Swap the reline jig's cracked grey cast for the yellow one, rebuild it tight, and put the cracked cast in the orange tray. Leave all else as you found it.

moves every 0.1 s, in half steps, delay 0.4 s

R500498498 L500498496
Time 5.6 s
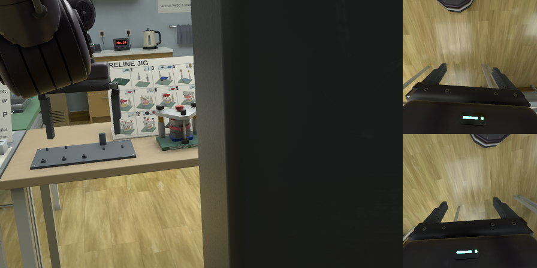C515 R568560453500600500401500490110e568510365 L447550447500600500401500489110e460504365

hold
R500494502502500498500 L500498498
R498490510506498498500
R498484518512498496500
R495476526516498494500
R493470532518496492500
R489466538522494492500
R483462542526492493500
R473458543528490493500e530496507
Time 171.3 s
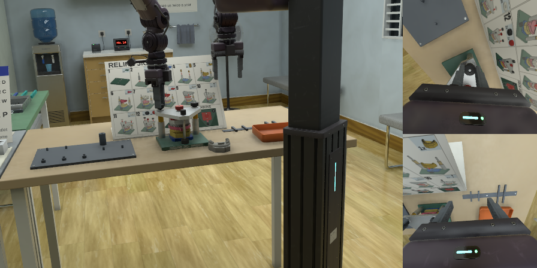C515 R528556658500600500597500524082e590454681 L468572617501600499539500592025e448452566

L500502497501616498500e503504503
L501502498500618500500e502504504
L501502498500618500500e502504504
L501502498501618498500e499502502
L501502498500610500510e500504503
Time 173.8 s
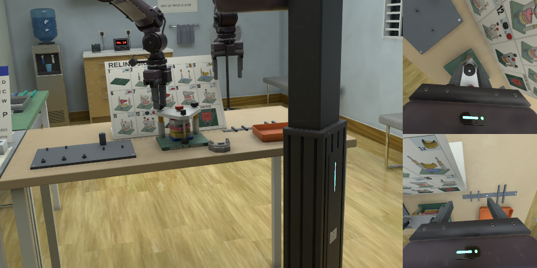C515 R528556658500600500597500524082e590454681 L468572617500600500532500595034e444474554

L501498498500384500500e502498504
L500500497500384500500e503502503
L500498497500384500500e502500504
L501498496500382500500e500498503
L500498497500384500500e502500504
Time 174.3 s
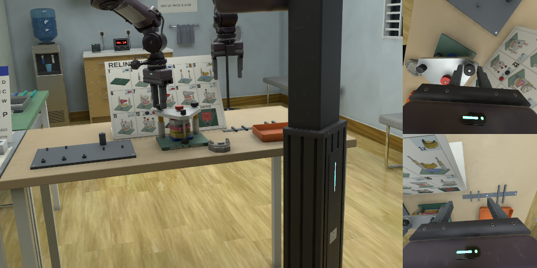C515 R528556658500600500597500524082e590454681 L467572617500600500429500571034e444479552

L500500497500392500483
L501500498500432500500
L501498496
hold
hold
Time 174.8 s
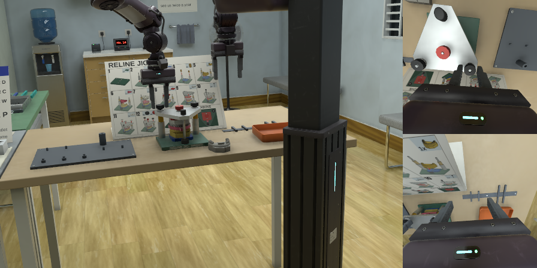C515 R528556658500600500597500524082e590454681 L467572617500600500406500467034e444478552

hold
hold
hold
L500500497500550500500
L500500497500600500500e496472515
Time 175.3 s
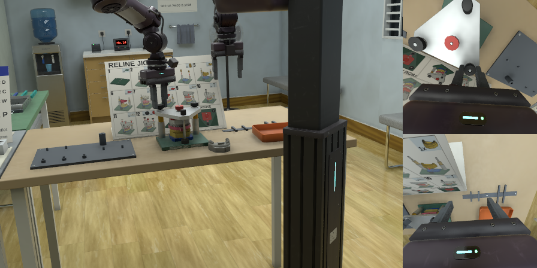C515 R528556658500600500597500524082e590454681 L467572617500600500420500440026e445481551

L500500497500614500500
L500500497500614500500
L500500497500616500500e500468518
L500500497500616500500
L500500497501616498500
L500500497501618498500e501464517
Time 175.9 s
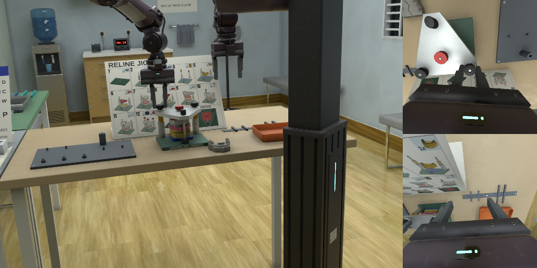C515 R528556658500600500597500524082e590454681 L467572617500600500400500507026e444476553

L500500497500618500500
L500500497500616500500
L500500497502616501500
L498500499502616501500e512464526
L498500499500616500500
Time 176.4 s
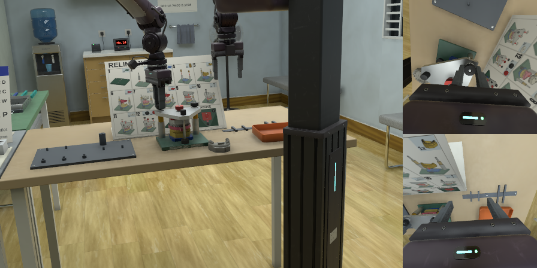C515 R528556658500600500597500524082e590454681 L468573617501600500463500593026e443467557

L498500499502616501500
L498500499502616501500
L498500499500616500500e513480519
L500500500500616500500e507494511
L500500500501616498500e502500504
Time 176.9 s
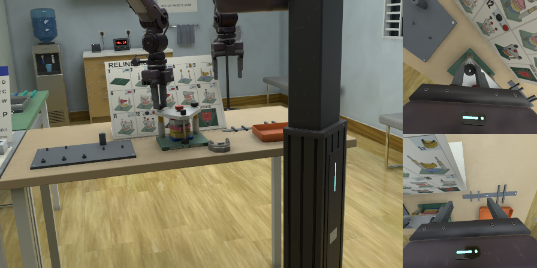C515 R528556658500600500597500524082e590454681 L468573617501600499568500573026e446457563

Re498500499 L500500500501616498500e498506499
L500500500503616500500e502502501
L500500500501616498500e502498504
Re498504499 L500500500500608500510e500506500
L501500498500566500508
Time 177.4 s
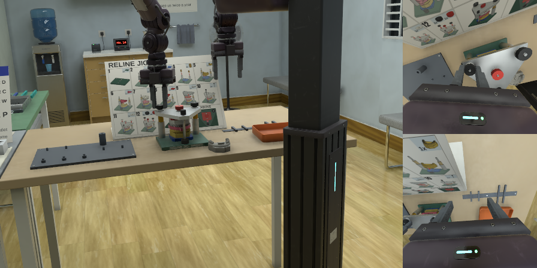C515 R528556658500600500597500524082e590454681 L467573617500600499596500471026e448452566

L501500498501524498500
hold
L501496498500490500500
L503496497500448500500
L501500496500406500500
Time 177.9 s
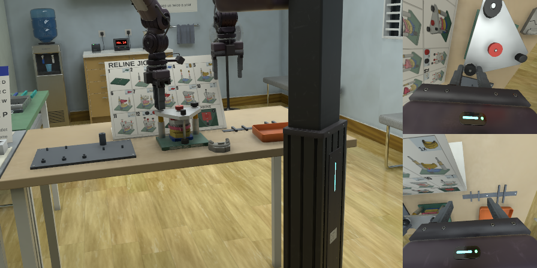C515 R528556658500600500597500524082e591455681 L467573617499600499541500409036e448452566

L500500494500388500500
L500500497500384500500
L500500497500382500500
L500498497500384500500
L501498498499384502500
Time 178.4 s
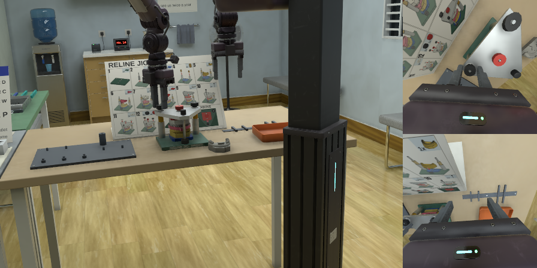C515 R528556658500600500597500524082e591455681 L468573617500600499578500438034e446455564

L503500497499384502500
L503500497500384500500
L500500497500384500500e499528486
L500500497500384500500
L500498497500384500500
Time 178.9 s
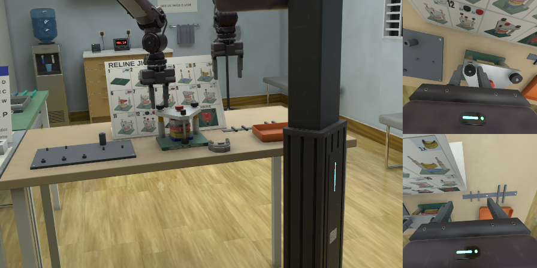C515 R528556658500600500597500524082e591455681 L467573617500600499590500544034e444466558

L501498496499384502500
L501500496499384502500
L501500498500384500500e503510497
L501498498500384500500e502502501
L500498497500384500500e502500504
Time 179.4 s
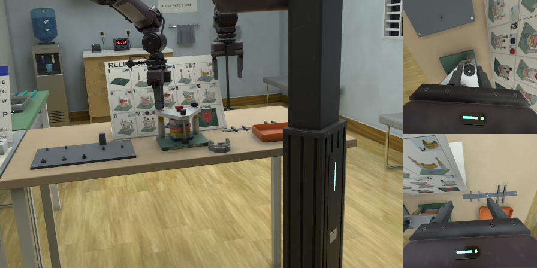C515 R528556658500600500597500524082e591455681 L467573617501600500499500600034e444475553

L500500497500384500500e502502501
L500498497500384500500e502500504
L501498496500384500500e500494506
L500498497500384500500
L500498497500392500483e506516500
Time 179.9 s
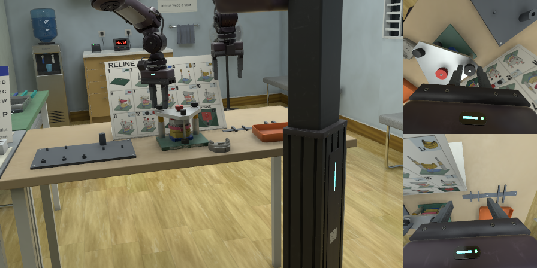C515 R528556658500600500597500524082e591455681 L467573617501600500410500543034e444479551

L501500496500432500500
hold
L500498497500498500500
hold
hold
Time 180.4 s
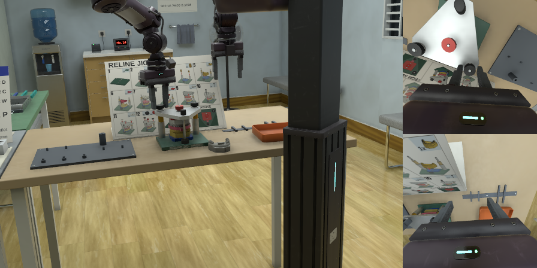C515 R528556658500600500597500524082e591455681 L467573617500600500417500444034e445480551

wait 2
L501498498500550500500e497472516
L501498498500598500500e493454520
L500498497500614500500
L500498497500616500500
L500498497500616500500
